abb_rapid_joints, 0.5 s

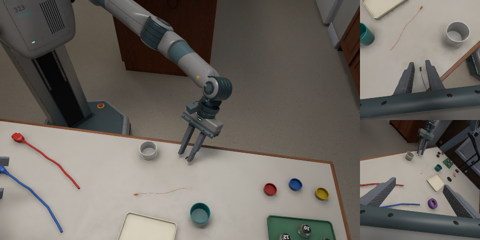R joints 23 56 12 104 -77 83 -62, 590 -410 212, 49 73 -48, 86 -33 38, 128. L joints 77 4 -54 26 -98 84 -75, 824 34 30, -1 -51 -86, -100 2 0, 30. Torso joints 623. Camera 1122 -336 812, -42 47 -78, 75 67 0
T_ROB_R: MoveAbsJ [23.0,55.9,11.8,103.8,-76.9,82.9,-62.0], vmax, fine, tool0;
T_ROB_R: g_MoveTo 128.0;
T_ROB_L: MoveAbsJ [76.9,3.7,-53.6,25.8,-97.8,84.0,-75.1], vmax, fine, tool0;
T_ROB_L: g_MoveTo 30.2;
Set_torso [623.3];

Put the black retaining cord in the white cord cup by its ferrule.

T_ROB_R: MoveAbsJ [23.0,55.9,11.7,103.9,-76.9,82.9,-62.0], vmax, fine, tool0;
T_ROB_L: MoveAbsJ [80.3,-2.0,-53.4,9.9,-97.0,83.7,-86.8], vmax, fine, tool0;
